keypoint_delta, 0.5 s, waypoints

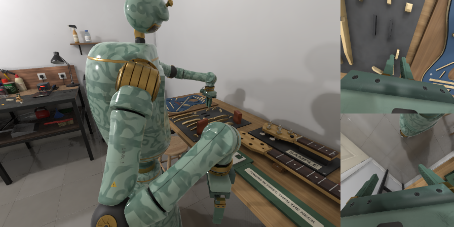R 111 426 313, -1 100 1, 8 -1 100, 110. L 278 465 1123, -1 100 0, -42 0 91, 18. Base. Camera 511, -2 42 91, 100 4 0

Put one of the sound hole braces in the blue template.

R500500500 L500528499502499502501499501 B500500500
